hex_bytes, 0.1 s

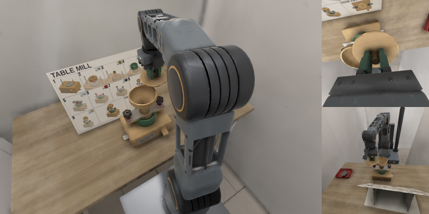R -28 383 499, 1 100 1, 86 -1 51, 21. Base. Camera 662, 0 76 65, 100 0 0

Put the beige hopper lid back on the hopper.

7757037F3800800800FEF800800800
